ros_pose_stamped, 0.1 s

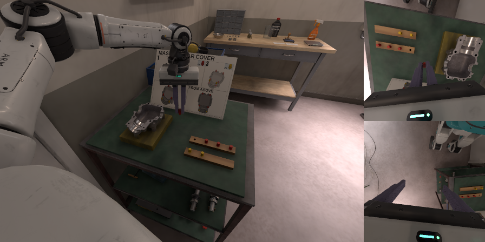R 400 -263 1172, 0 0 -100, 0 100 0, 128. L 528 321 1010, 0 -1 -100, -53 85 -1, 11. Base. Head 34 41. Camera 140 47 1359, 63 43 -65, 56 -83 0
right_pose: {position: {x: 0.4004, y: -0.2635, z: 1.1720}, orientation: {x: 0.000, y: -1.000, z: -0.001, w: 0.000}}
right_gripper: {position: 0.1280}
left_pose: {position: {x: 0.5282, y: 0.3208, z: 1.0101}, orientation: {x: -0.276, y: 0.961, z: -0.004, w: 0.000}}
left_gripper: {position: 0.0114}
base: {forward: 0.0000, left: 0.0000, turn_left: 0.000}
head: {pan: 0.596, tilt: 0.711}

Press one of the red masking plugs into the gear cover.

right_pose: {position: {x: 0.4006, y: -0.2634, z: 1.1718}, orientation: {x: 0.000, y: -1.000, z: -0.001, w: 0.000}}
left_pose: {position: {x: 0.5303, y: 0.3729, z: 1.0241}, orientation: {x: -0.276, y: 0.961, z: -0.001, w: 0.000}}
left_gripper: {position: 0.0000}
